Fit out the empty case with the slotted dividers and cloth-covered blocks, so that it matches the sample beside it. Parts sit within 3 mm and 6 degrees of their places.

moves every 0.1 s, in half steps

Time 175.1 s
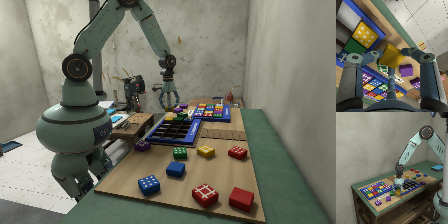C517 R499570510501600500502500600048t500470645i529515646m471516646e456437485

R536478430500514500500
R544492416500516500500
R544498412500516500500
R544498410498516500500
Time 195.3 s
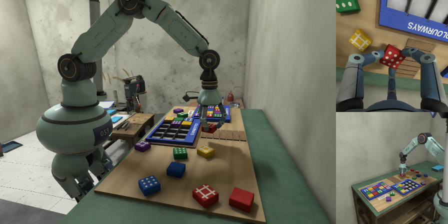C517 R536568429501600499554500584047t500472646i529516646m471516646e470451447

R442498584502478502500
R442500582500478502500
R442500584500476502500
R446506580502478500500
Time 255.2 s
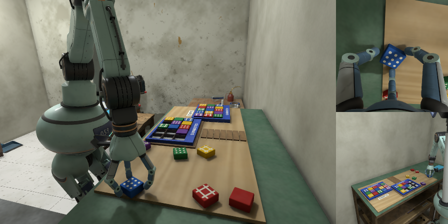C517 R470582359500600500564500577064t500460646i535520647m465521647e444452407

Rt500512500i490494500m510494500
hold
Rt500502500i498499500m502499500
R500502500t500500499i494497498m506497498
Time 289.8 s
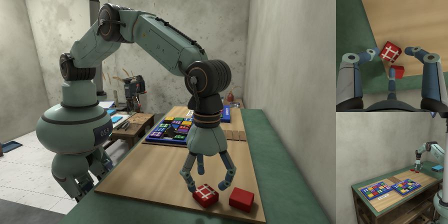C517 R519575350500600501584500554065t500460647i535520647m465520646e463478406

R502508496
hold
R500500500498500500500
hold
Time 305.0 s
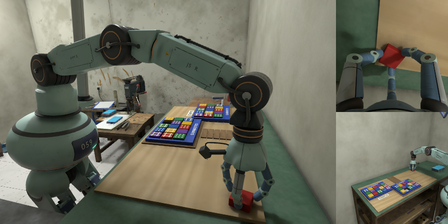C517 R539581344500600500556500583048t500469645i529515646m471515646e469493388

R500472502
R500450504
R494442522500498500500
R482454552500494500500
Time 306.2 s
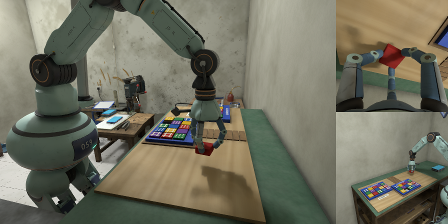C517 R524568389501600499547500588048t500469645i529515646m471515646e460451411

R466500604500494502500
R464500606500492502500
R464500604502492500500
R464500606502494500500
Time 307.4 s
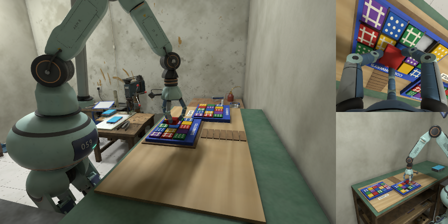C517 R501569455501600498533501594048t500470645i529515646m471516646e450437444

R466506598502494502500
R470516588502494500500
R480526564
R490534532502498500500
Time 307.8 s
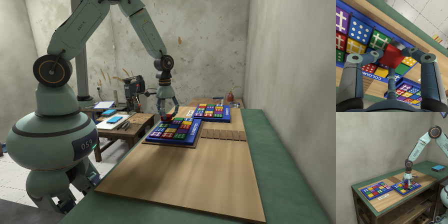C517 R494572477501600499528501596048t500470645i529515646m471516646e449438453

R498532508
R500518500
hold
R500500500
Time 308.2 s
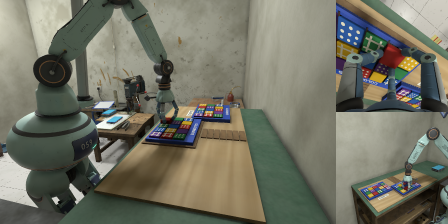C517 R493576478501600500528500596048t500470645i529515646m471516646e452441455

hold
hold
Rt500511496i478493492m521492492
hold
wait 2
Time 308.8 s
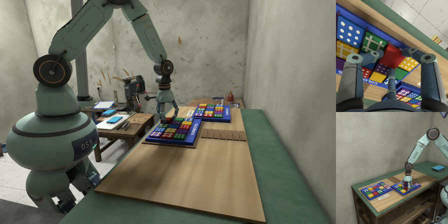C517 R493576478501600500528500596048t500470645i529516646m471516646e452441455

R500498504498500502500
R500500504
R500504502
R500506500
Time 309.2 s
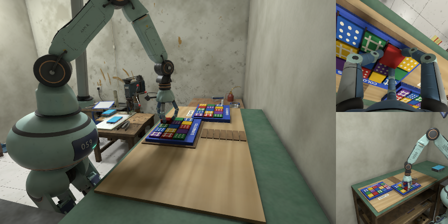C517 R493577479500600499528501596048t500470645i529516646m471516646e452441456

R500506500
R500506500t500510497m522493492
hold
hold
Rt500508498i483494495m516494495
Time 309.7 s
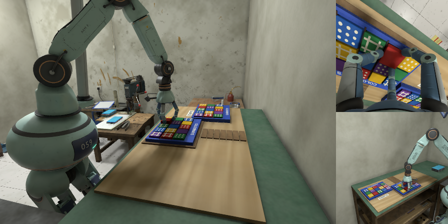C517 R493577479500600499528501596048t500470645i529516646m471516646e453442456

Rt500503500i494498499m506498499
R500500500t500499500i501500500m499500500
Rt500497500i502502500m497502500
Rt500495500i504503500m496502500
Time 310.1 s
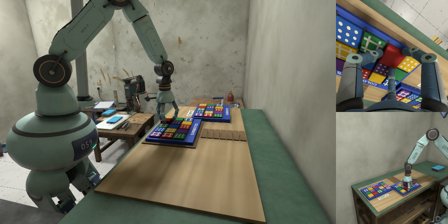C517 R493577479500600499528501596052t500468646i531517646m469516646e452442456

Rt500492500i505504500m495504500
Ri503503500m495504500
Rm495504500
Rt500498501m496504501
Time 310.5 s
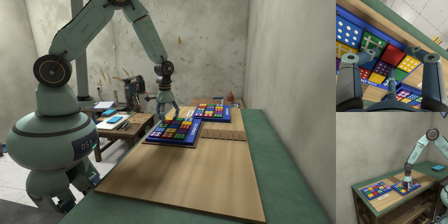C517 R493577479500600499528501596064t500460646i535520646m465520646e453442456

R500496500
R500488500
R500466500m501499500
R500444500m502498500
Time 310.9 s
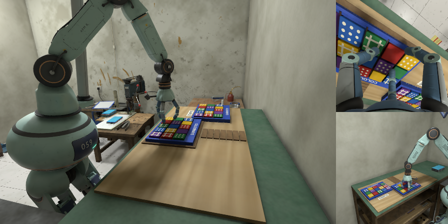C517 R494574479500600499528501596067t500459647i535520646m463522647e450440455

R500420500
R498402502
R496396504
R492398504502502502500
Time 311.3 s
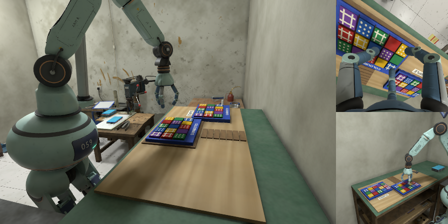C517 R493554479501600499528501596065t500459647i535520646m464521647e439430450

R486416506
R478436508
R470466510
R466488510
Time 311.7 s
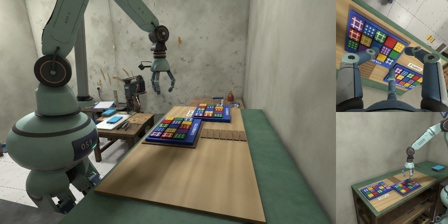C517 R488540480500600500529500596065t500459647i535520646m464521647e429424446

R478500506
R492502502
hold
hold
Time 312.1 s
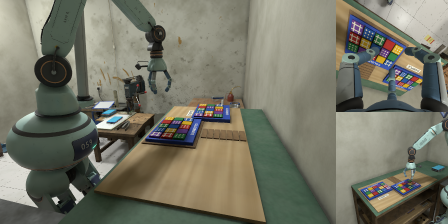C517 R485540481500600500529500596065t500459647i535520646m464521647e427423446

hold
hold
hold
hold
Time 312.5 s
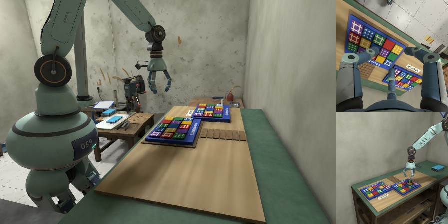C517 R485540481500600500529500596065t500459647i535520646m464521647e427423446

hold
hold
hold
hold
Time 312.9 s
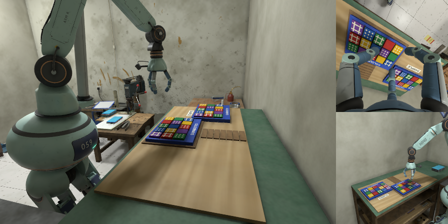C517 R485540481500600500529500596065t500459647i535520646m464521647e427423446

done
